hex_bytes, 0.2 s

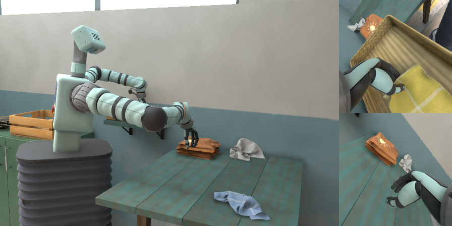R 109 388 1434, 0 100 0, 66 0 75, 23, tips 13 22 104, 18 57 106, 4 57 105. L -188 347 1976, -45 87 20, -80 -49 36, 22, tips 13 -22 104, 17 -57 105, 3 -57 105. Base. Camera 1324, 0 16 99, 100 -3 0

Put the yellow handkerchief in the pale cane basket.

800800800800800800B7B8008008008008008008008008008037BB7CA89F802801BAD800800800800800800800800800800800800
